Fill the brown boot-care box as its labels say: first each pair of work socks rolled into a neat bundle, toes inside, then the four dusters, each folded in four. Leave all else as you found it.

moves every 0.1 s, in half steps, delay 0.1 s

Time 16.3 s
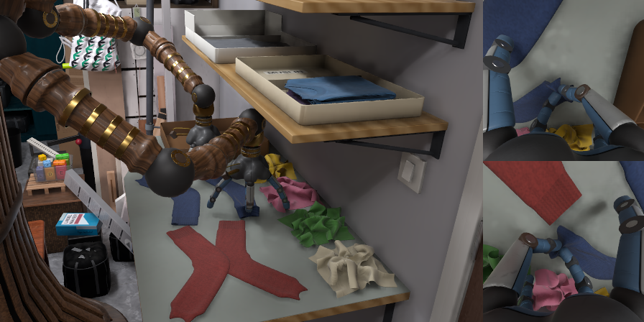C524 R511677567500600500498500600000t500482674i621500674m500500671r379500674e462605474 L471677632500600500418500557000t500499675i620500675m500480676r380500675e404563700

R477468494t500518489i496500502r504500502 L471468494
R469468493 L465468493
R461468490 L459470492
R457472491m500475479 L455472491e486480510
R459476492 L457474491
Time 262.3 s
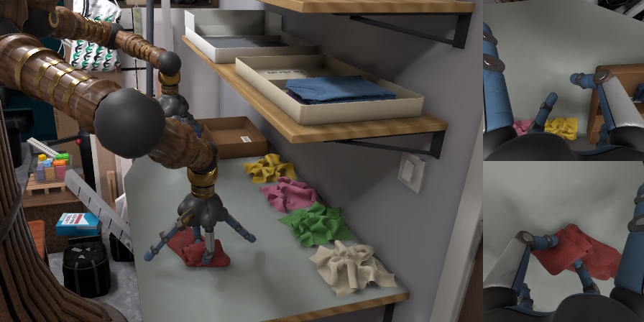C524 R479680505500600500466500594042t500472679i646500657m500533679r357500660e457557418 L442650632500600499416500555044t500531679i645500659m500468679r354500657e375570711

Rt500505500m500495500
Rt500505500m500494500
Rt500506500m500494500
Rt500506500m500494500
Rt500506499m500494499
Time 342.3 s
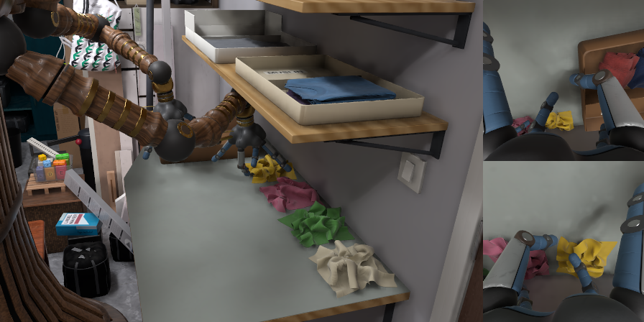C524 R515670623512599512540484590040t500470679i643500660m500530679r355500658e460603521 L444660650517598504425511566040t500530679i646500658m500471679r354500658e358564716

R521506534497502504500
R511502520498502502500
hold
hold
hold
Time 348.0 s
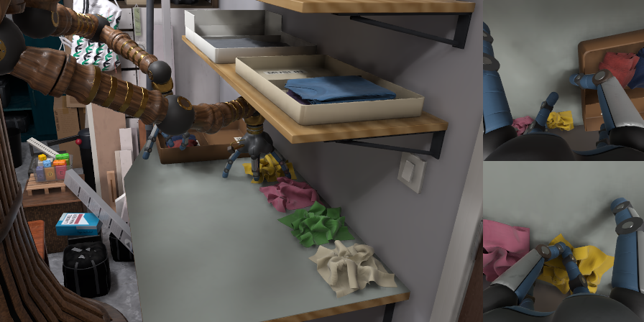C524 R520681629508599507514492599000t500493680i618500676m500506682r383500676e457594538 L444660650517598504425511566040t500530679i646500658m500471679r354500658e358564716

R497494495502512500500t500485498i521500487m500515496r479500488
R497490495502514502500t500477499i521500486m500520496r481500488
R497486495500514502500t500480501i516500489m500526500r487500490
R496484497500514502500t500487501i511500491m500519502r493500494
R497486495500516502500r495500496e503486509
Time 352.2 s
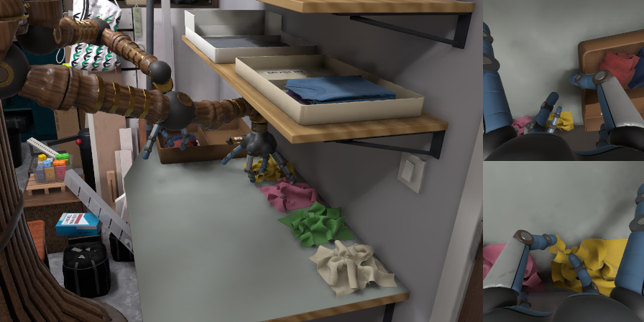C524 R521682631500600500552500586041t500469679i646500657m500529678r354500658e457594549 L444660650518598504425511566040t500530679i646500658m500471679r354500658e358567717

Rt500505500
Rt500505500m500496500
Rt500505500m500496500
Rt500505500m500496500
Rt500505500m500496501
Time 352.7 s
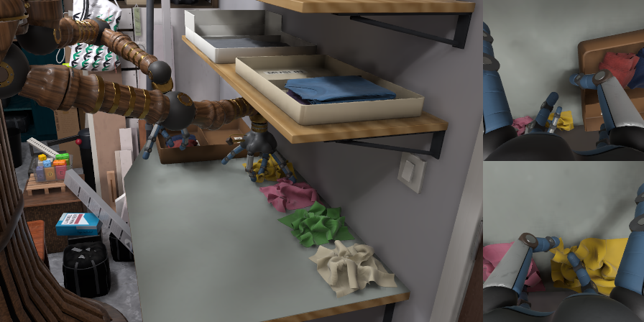C524 R521681631500600501552499586029t500477679i646500657m500525678r354500658e457594549 L444660650517598504425511566040t500530679i646500658m500471679r354500658e358567717

Rt500505500m500496501
Rt500505500m500501501
Rt500505500
Rt500505500m500503500
Rt500505500
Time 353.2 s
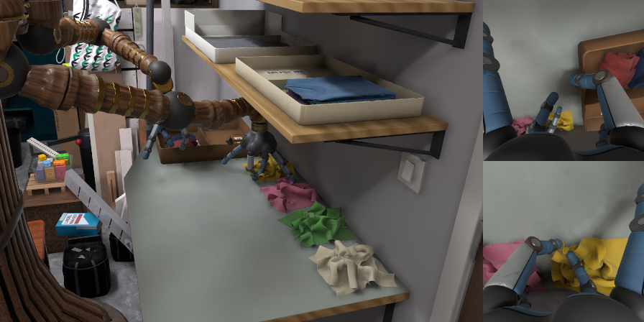C524 R521681631500600501552499586019t500484679i646500657m500522678r354500658e457594549 L444660650518598504425511566040t500530679i646500658m500471679r354500658e358567717

Rt500506500
Rt500506500
Rt500506499
Rt500506499
Rt500507501
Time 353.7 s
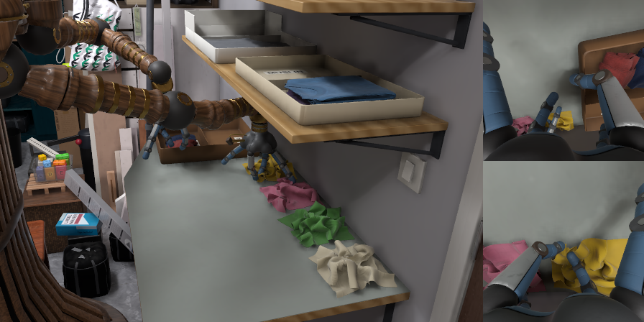C524 R521681631500600500552500586013t500492679i646500657m500524678r354500658e457594549 L444660650518598504425511566040t500530679i646500658m500471679r354500658e358567717

Rm501500500
Rt500511492i496500503m500484492r503500503
Rt500521483i494500505m500468482r508500506
Rt500526477i492500506m500461473
Rt500525479i492500506r508500506
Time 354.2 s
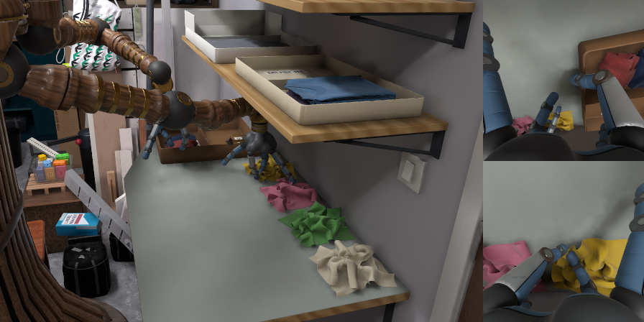C524 R521682630500600500552500586003t500499679i644500659m500521677r355500659e456594550 L444660650518598504425511566040t500530679i646500658m500471679r354500658e358568717

Ri492500506m499465475r508500506
Ri492500505m498466476r508500505
Rt500525481i492500505r508500505
Ri492500505r508500505
Ri493500504r508500505
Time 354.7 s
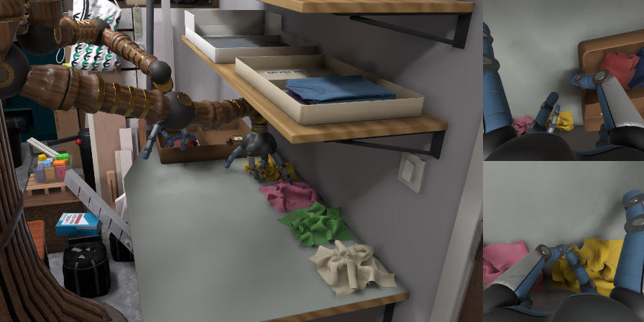C524 R521682631500600500552500586000t500499677i631500668m502517675r370500669e456594549 L444660650518598504425511566040t500530679i646500658m500471679r354500658e358567717

Ri494500504r508500505
Ri494500504r509500504
Ri495500503r508500504
Ri493500504r506500503
Ri493500503r504500502
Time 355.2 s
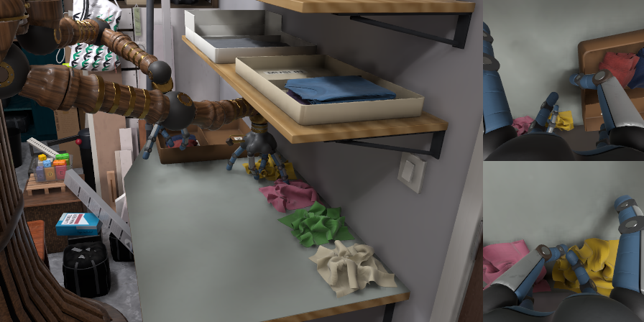C524 R521682631500600500552500586000t500499677i622500674m502517675r381500675e456594549 L444660650517598504425511566040t500530679i646500658m500471679r354500658e358567717

hold
hold
hold
hold
R495496495
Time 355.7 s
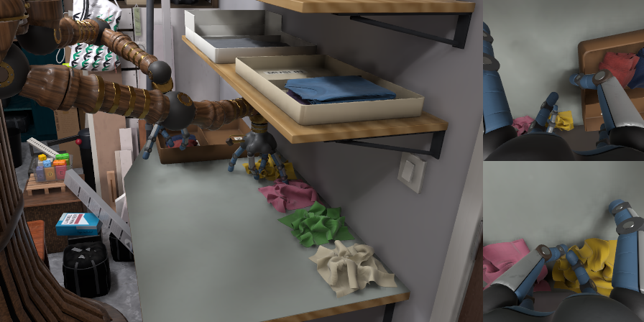C524 R521682631500600500552500586000t500499677i615500677m502517675r383500676e456594549 L444660650517598504425511566040t500530679i646500658m500471679r354500658e358567717

R493486495502500498500
R489476492
R488472488503500496500
R484472487505500497500
R478474485505500497500
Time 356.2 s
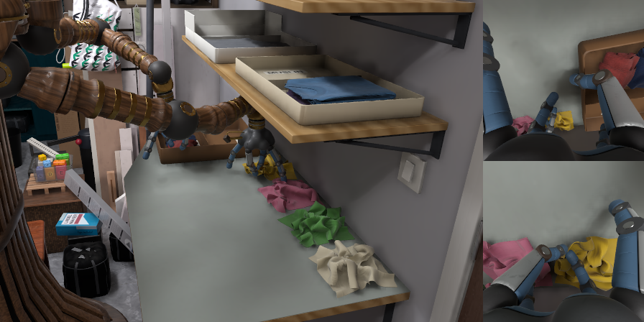C524 R519677629503600502552497586000t500499677i615500677m502517675r384500677e459599542 L444660650518598504425511566040t500530679i646500658m500471679r354500658e358567717

R474476484505500497500
R472480482505500497500
R471484479503500496500
R470488481503500496500
R472494484502500498500e502514472
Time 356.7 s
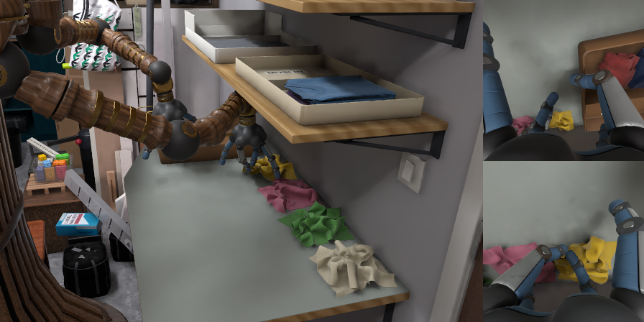C524 R512672625507600506551491585000t500499677i615500677m502517675r384500677e461608528 L444660650518598504425511566040t500530679i646500658m500471679r354500658e358567717

R484496487e502504486
hold
hold
hold
hold
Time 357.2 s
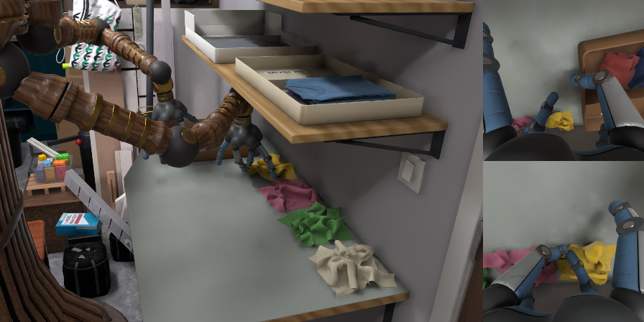C524 R510671624508599506551490585000t500499677i615500677m502517675r384500677e462611524 L444660650517598504425511566040t500530679i646500658m500471679r354500658e358567717

R486496484 L509500493500500498500
R476494472502500498500 L520500489501500496500
R471494465 L527502484501500494500
R471494463 L529502484501500492500
R469492461500500498500 L530504486503500490500
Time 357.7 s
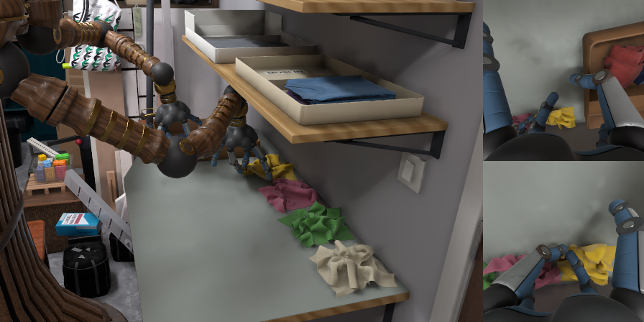C524 R505670618509599508551489585000t500499677i615500677m502517675r384500677e461615517 L449661648521598504426513566040t500530679i646500658m500471679r354500658e362569717

R467492461 L533504485503500490500
R466494456502500500500 L531504482501500492500
R467496453 L529502484501500492500
R465496450500498500500e490522458 L526502486501500492500
R465496450e492518460 L522502489501500494500
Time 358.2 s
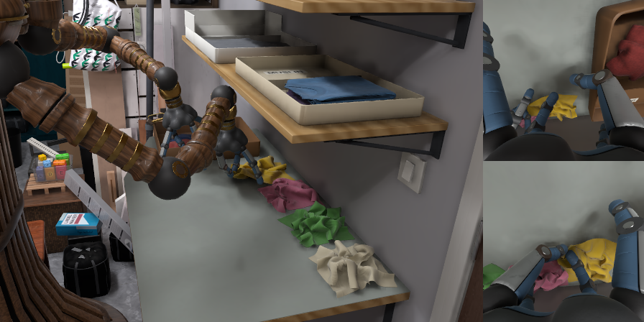C524 R496669607510599510551487585000t500499677i615500677m502517675r384500677e457624505 L458662644528596506427517566040t500530679i646500658m500471679r354500658e368574715

R465498448498498502500 L513500494
R467496449495498503500 L503498496500500498500
R469496449495496503500e493510465
R471496449e509494453
R473498449497498504500e516484450
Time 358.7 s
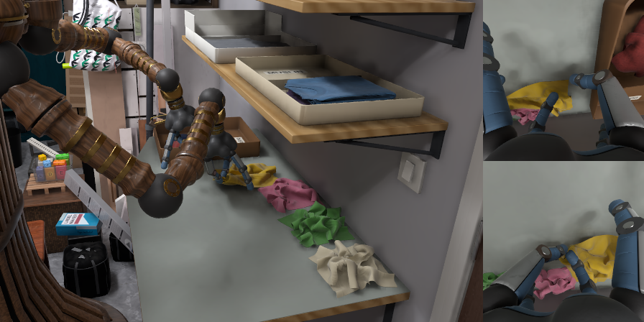C524 R487668593509599508549488587000t500499677i615500677m502517675r384500677e453630493 L461663643530595506427519566040t500530679i646500658m500471679r354500658e370576714

R477498452497498504500e517478452
R478498456497498504500e519476456
R478498458497498504500e518474458
R480498461497498504500e518472460
R483498465e518470464
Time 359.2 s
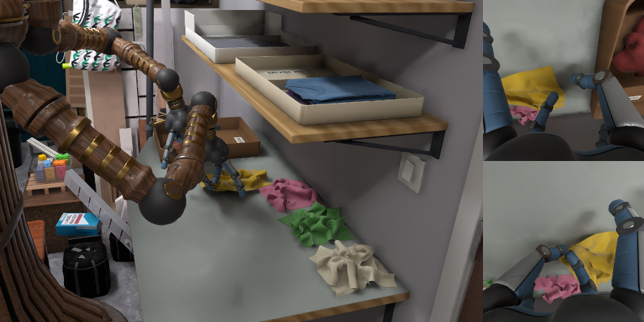C524 R480668581508599507547490588000t500499677i615500677m502517675r384500677e457626478 L461663643530595506427519566040t500530679i646500658m500471679r354500658e370576714

R489500478498498502500e511480479
R498498490
hold
hold
hold
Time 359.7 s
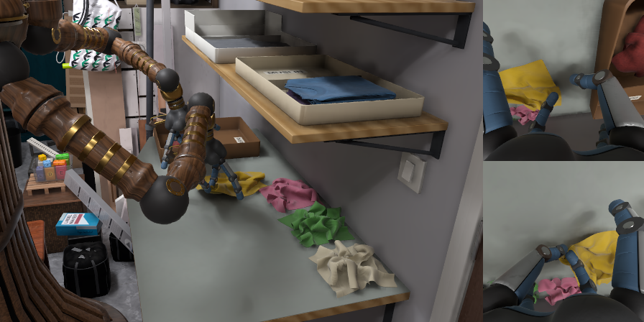C524 R479668577507600506546492588000t500499677i615500677m502517675r384500677e459621472 L461663643530595506427519566040t500530679i646500658m500471679r354500658e370576714

hold
hold
L502500484501502504500t500499500m500501500
L506504473501502508500t500497499i499500501m500503499r501500501
L507508467498502512500t500494498i495500504m500508497r505500504
L507510467498504514500t500499500i501500500m500499500r499500500
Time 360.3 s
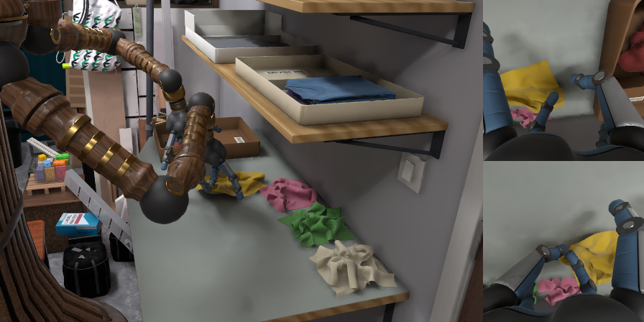C524 R479668577507600505547492588000t500499677i615500677m502517675r384500677e459621472 L462664640526596505427516567037t500528678i645500658m500472678r355500658e374576713

L507512469498504514500t500501501m500498501
L507514469498504514500e551502481
L505518466498506516500e554502480
L507520469498506516500t500501500
L506522471498504516500
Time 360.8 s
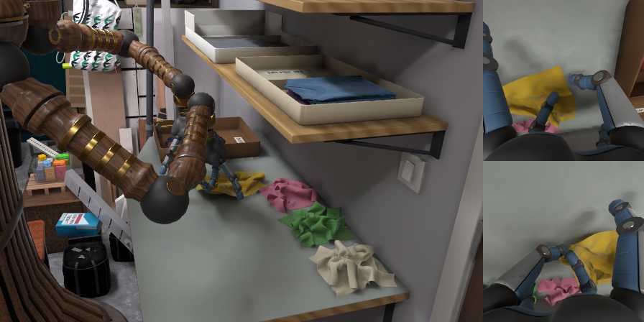C524 R479668577507600505546492588000t500499677i615500677m502517675r384500677e459622473 L463669631512599502429507570037t500528679i646500657m500472679r354500657e388577708

L506524475498504516500
L506526477498504512500
L503526480499502508500
L500526484
L500526490
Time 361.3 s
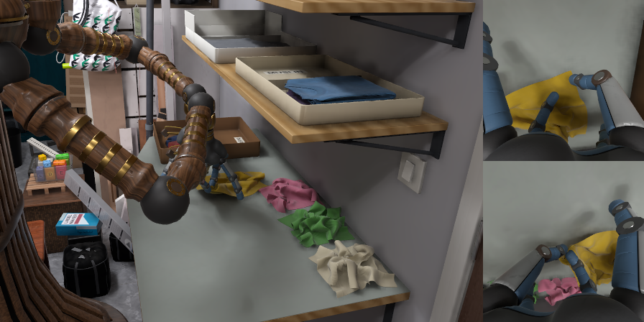C524 R479668577507600505546492588000t500499677i615500677m502517675r384500677e459622473 L465676625500600500430500572037t500529679i646500657m500472679r354500657e398581702

L499526494
L498522498500500500500
L500512498
hold
L498500498
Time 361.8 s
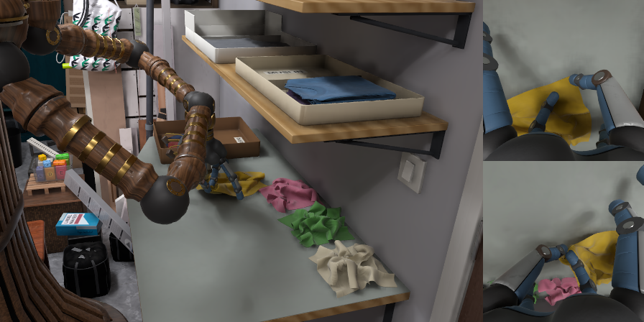C524 R479668577507600505546492588000t500499677i615500677m502517675r384500677e459622473 L465682624500600500430500572037t500529679i646500657m500472678r354500657e399585700

Lm500498501
Lt500497500m500501501
Lt500495500m500504500
hold
Lt500495500m500505500
Lt500495500m500504500
Lt500495500m500504500
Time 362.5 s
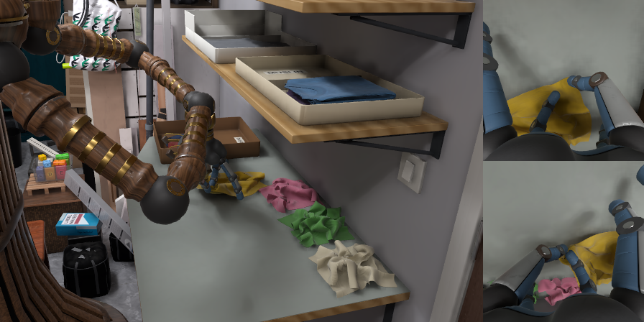C524 R479668577507600505546492588000t500499677i615500677m502517675r384500677e459622473 L465682624500600500430500572028t500524679i646500657m500476679r354500657e399585700

Lt500495500m500505500
Lt500495500
Lt500494500m500505500
Lt500494500m500505500
Lt500494500m500505500
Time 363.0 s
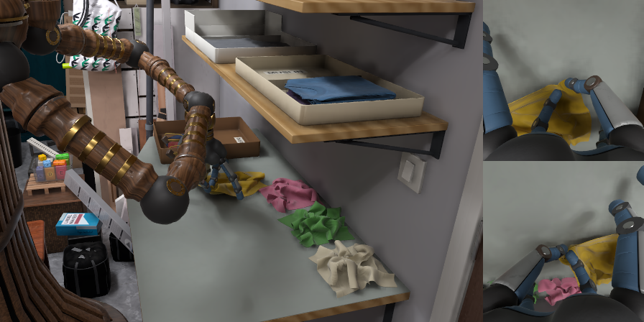C524 R479668577507600506546492588000t500499677i615500677m502517675r384500677e459622473 L465682624500600500430500572015t500516679i646500657m500482679r354500657e399585700

Lt500494500m500505500
Lt500494499m500506499
Lt500493499m500506499
Lt500493499m500506499
Lt500494501m500506500
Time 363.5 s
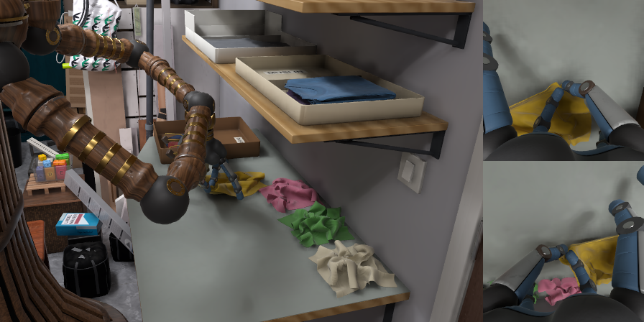C524 R479668577507600505546492588000t500499677i615500677m502517675r384500677e459622473 L465682624500600500430500572001t500508680i646500657m500488679r354500657e399585700

Lt500494500m500507500
Lt500487493i497500503m500518490r503500503
Lt500474485i494500505m500534476r507500506
Lt500464476i492500506m500544462
Lt500467478i492500506m500542464r508500506
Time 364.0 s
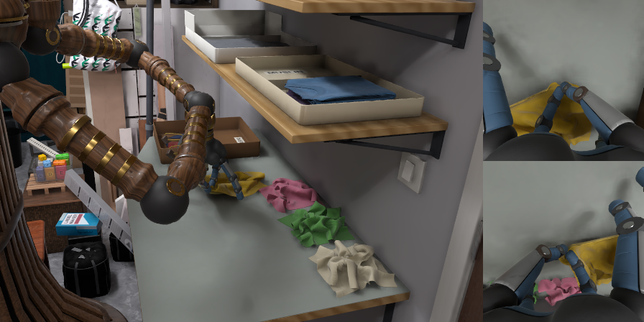C524 R479668577507600506547492588000t500499677i615500677m502517675r384500677e459622473 L465681624500600500431500572000t500503680i642500661m500491680r358500661e399585700

Lt500467478i492500506r508500506
Li492500505r508500506
Li492500505r508500505
Li492500505r508500505
Li492500505r508500505
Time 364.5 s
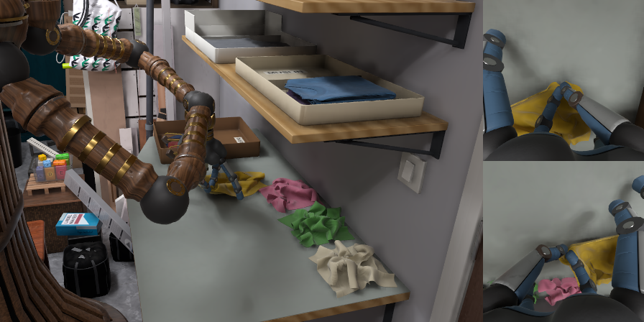C524 R479668577507600506546492588000t500499677i615500677m502517675r384500677e459622473 L465681624500600500430500572000t500503680i630500669m500491680r370500669e399585700

Li492500504r508500505
Li492500504r509500505
Li493500504r506500503
Lr504500502
Li496500503r503500501
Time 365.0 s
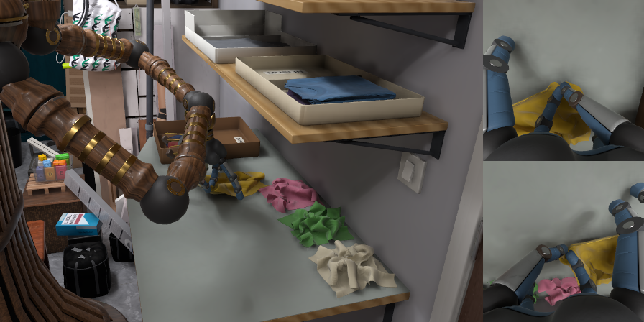C524 R479668577507600506546492588000t500499677i615500677m502517675r384500677e459622473 L465681624500600500430500572000t500503680i619500675m500491680r381500676e399585701

Lr503500501
Li498500501
Lr502500500
Lr501500500
Lm500543465
L498500498t500482488i508500496m500529477r492500496e506494499
L498498498t500503496i517500491m500498496r483500491
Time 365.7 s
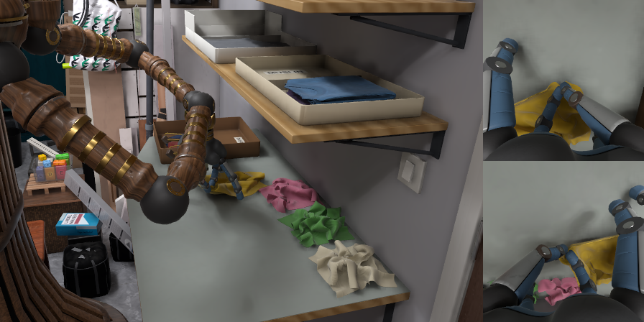C524 R479668577507600506546492588000t500499677i615500677m502517675r384500677e459622473 L465681624500600500430500572000t500503680i616500677m500491680r385500677e399585701

L498496498t500525499i522500487m500480499r477500487
L498492500t500528499i523500484m499477499r482500489
L498490500t500523501i514500489r486500490
L498492498t500511500i509500492m500490501r490500492
L498492498
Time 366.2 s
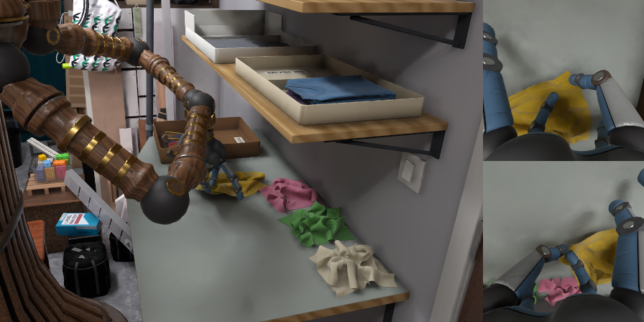C524 R479668577507600505547492588000t500499677i615500677m502517675r384500677e459622473 L465680624500600500431500572041t500530679i643500660m500469678r359500662e399584701

L500492498
L500492498
L498492498
hold
hold
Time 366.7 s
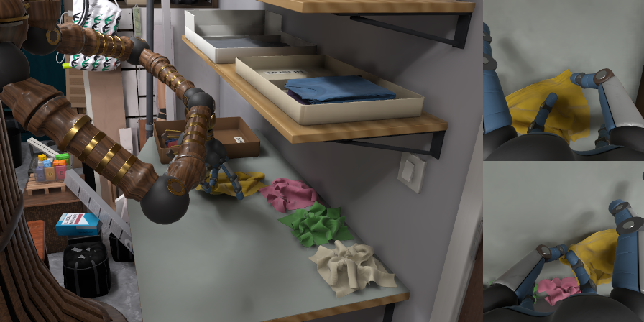C524 R479668577507600505546492588000t500499677i615500677m502517675r384500677e459622473 L465678624500600500430500572045t500532679i646500657m500468679r354500657e399583701

hold
hold
hold
L496498497
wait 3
L501498492t500505500m500496500
L502500484
L503500482500498500500m500496500
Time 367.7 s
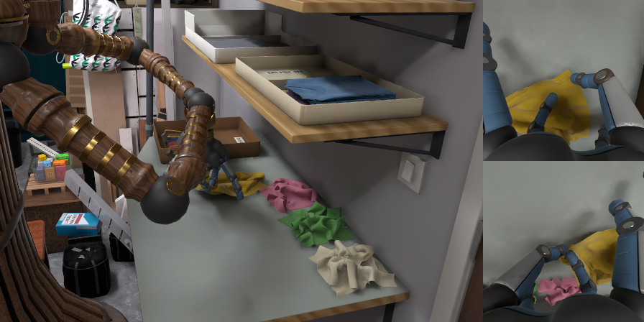C524 R479668577507600505546492588000t500499677i615500677m502517675r384500677e459622473 L465678624500600500430500572046t500533679i646500657m500467679r354500657e400583701

L502502484t500501500
L502502486
L500504490500498500500
L499506494
L498508498
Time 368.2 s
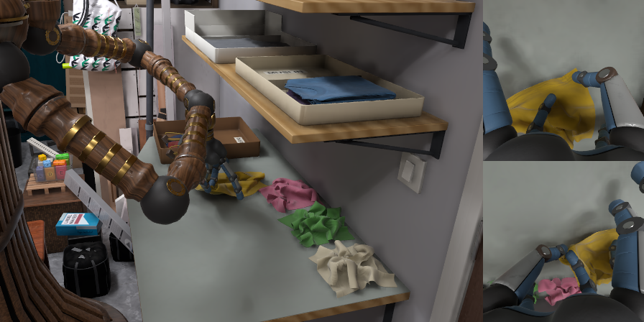C524 R479668577507600505546492588000t500499677i615500677m502517675r384500677e459622473 L466679620500600500429500571054t500537679i646500657m500463679r354500657e402585699

L498510498
L498510498
L498506498
hold
hold
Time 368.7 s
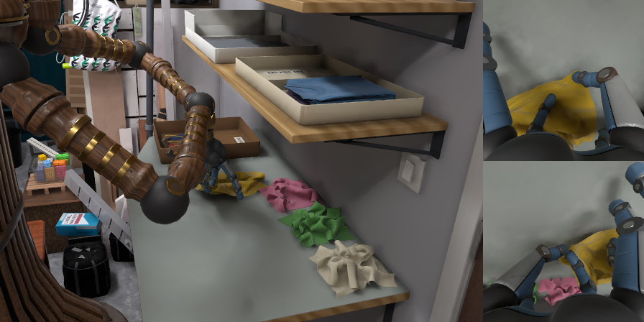C524 R479668577507600506546492588000t500499677i615500677m502517675r384500677e459622473 L466682620500600500429500571054t500536679i646500657m500463679r354500657e402586698

Lt500495500m500505500
hold
hold
Lt500495500m500506500
Lt500495500m500506500
Lm500506500
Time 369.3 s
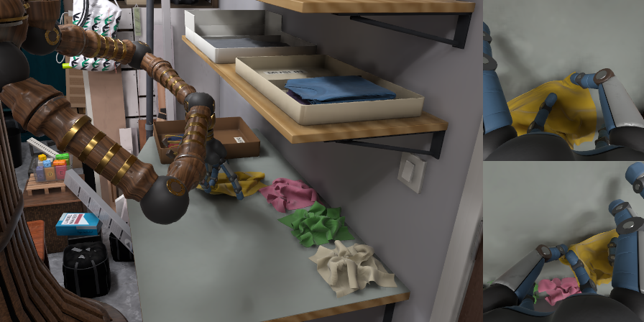C524 R479668577507600506546492588000t500499677i615500677m502517675r384500677e459622473 L466682620500600500429500571045t500532679i646500657m500467679r354500657e402586698

Lt500495500m500506499
Lt500495500m500507499
hold
Lt500501500m500505500
Lm500505500
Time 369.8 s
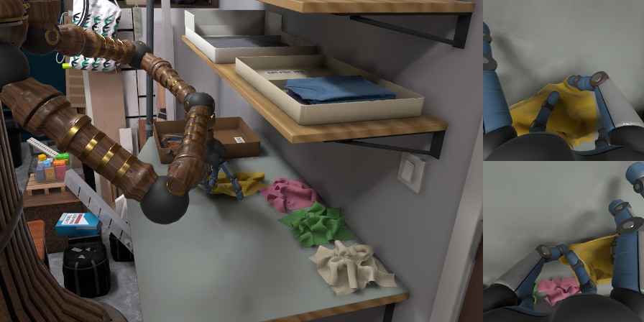C524 R479668577507600506546492588000t500499677i615500677m502517675r384500677e459622473 L466682620500600500429500571030t500524679i646500657m500475679r354500657e402586698

Lm500505500
Lm500506500
Lm500506499
Lm500506499
Lm500507499
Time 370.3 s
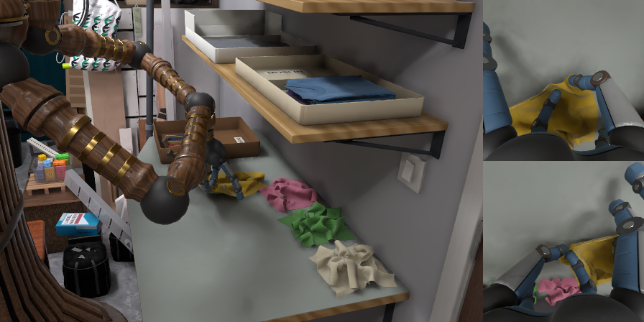C524 R479668577507600506547492588000t500499677i615500677m502517675r384500677e459622473 L466682619500600500429500571027t500527679i646500657m500480679r354500657e402586698

hold
Lm499506499
Lm499507499
hold
Lm500506499
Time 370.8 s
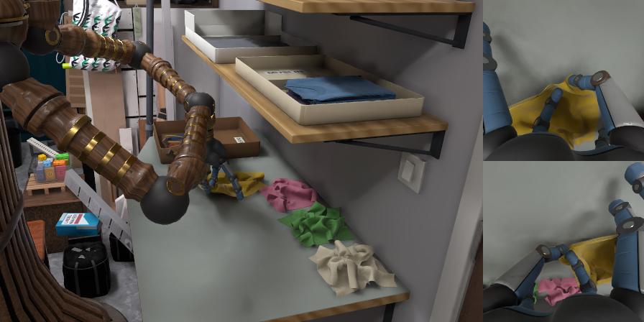C524 R479668577507600506546492588000t500499677i615500677m502517675r384500677e459622473 L466681619500600500429501571022t500527679i646500657m500485680r354500657e402586698

Lm500507499
Lm500507499
Lm500508500
Lm500509500
L495506503m500509499
Lt500489495i498500502m500519487r502500502
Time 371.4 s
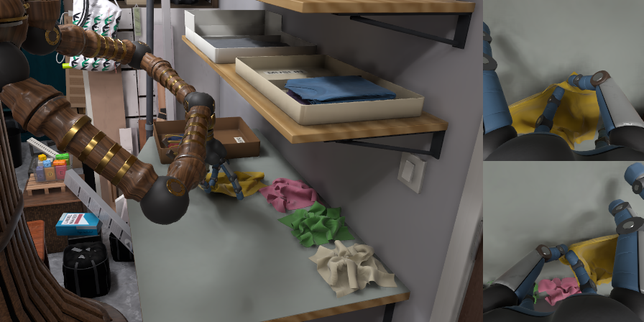C524 R479668577507600506547492588000t500499677i615500677m502517675r384500677e459622473 L466681619501600499429501571016t500527679i646500657m500491682r354500657e402586698

Lt500479489i495500504m499534473r506500505
Lt500473483i492500506m499541463r509500508
Lt500478486i492500506m498535469r509500507
Li492500506r508500506
Li492500505r508500506
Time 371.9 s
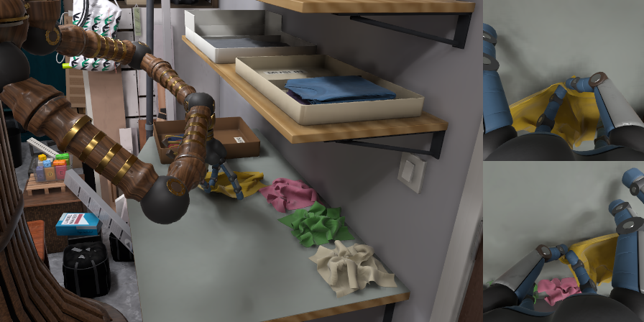C524 R479668577506600506546492588000t500499677i615500677m502517675r384500677e459622473 L466682620500600499429501571000t500519675i639500663m502500677r362500664e402586698

Li492500505r508500505
Li492500505r508500505
Li494500504r506500504
Li494500504r507500504
Li494500504
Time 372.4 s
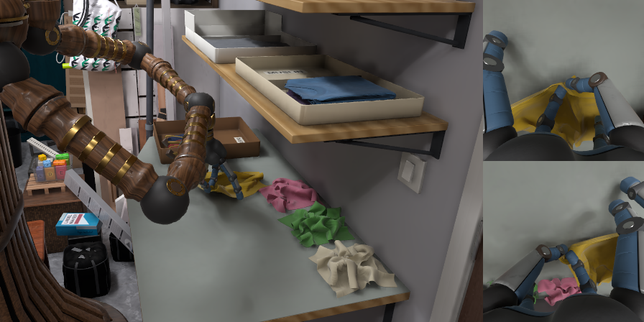C524 R478668577506600506546492588000t500499677i615500677m502517675r384500677e459622473 L466682620500600499429500571000t500519675i628500670m502500677r373500672e402586698

Li494500504r503500501
Li493500504r503500501
Li493500504r503500501
Lr505500502
Lr505500502
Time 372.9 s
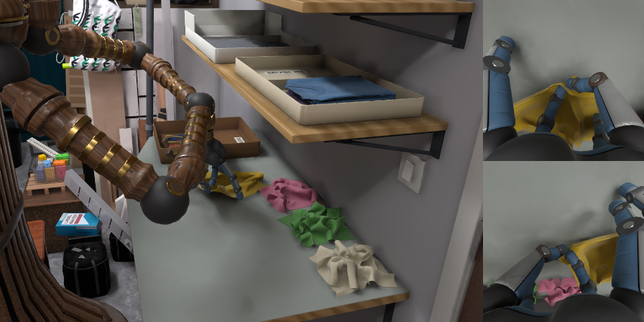C524 R478668577506600506546492588000t500499677i615500677m502517675r384500677e459622473 L466682620500600500429500571000t500519675i619500676m502500677r380500675e402586698

hold
hold
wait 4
R483502489500492498500e508484485 L495484495501504496500
R468504481500484498500e515472470 L493466491499506492500
R465502479500482498500e508480471 L492458489497508491500
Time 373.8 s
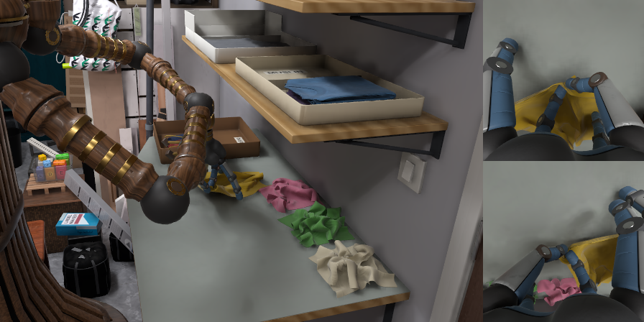C524 R477669577507600506544492589000t500499677i615500677m502517675r384500677e460620471 L466681619501600499430501571000t500519675i616500677m502500677r384500677e402586699

R466500481500484498500e499494478 L490456488497508491500
R472492484502490498500e495500481 L490456488497508491500
R476484486504496499500e495502481 L489454490497508491500
R478474487504500499500e498498484 L487454490497504493500
R480462487504500499500e513474482 L483452489497502495500
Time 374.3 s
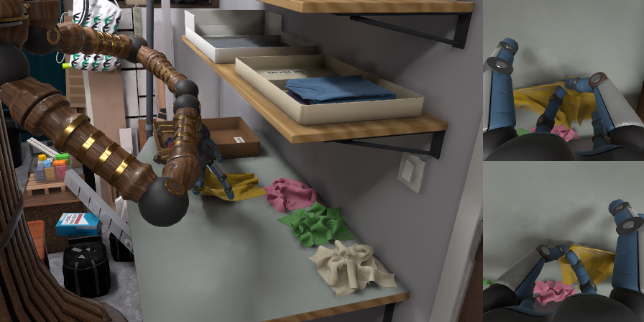C524 R469667573508599509533489594000t500499677i615500677m502517675r384500677e460618464 L464669616510599496436509576000t500519675i616500677m502500677r384500677e398580703

R480450487504500499500e525454480 L479450491496500497500
R480444487504500499500e523458483 L475448490496500497500
R482438487506500499500e527446482 L473448490495502495500
R482436487506500501500e527442482 L473444492495500495500
R480438487506500503500e514462486 L471444490494500497500
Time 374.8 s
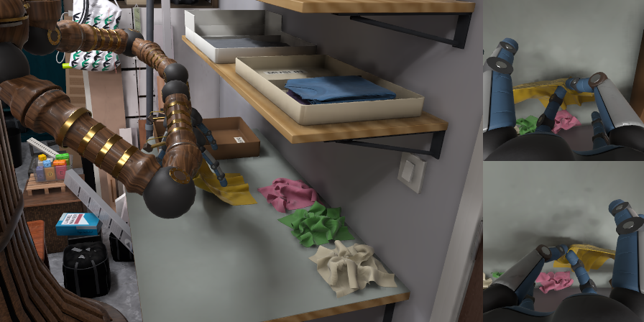C524 R464654570511598514533483593000t500499677i615500677m502517675r384500677e465608459 L458655614514599492437515576000t500519675i616500677m502500677r384500677e393575706

R478442487504498503500e510474489 L471444490494500497500
R478444485503498505500e518452485 L474442488494500499500
R476446484503500507500e519446481 L474442488493502503500
R478448483503500509500e510464485 L475444488495502507500
R480448485503498509500e504480488 L475444488495502507500
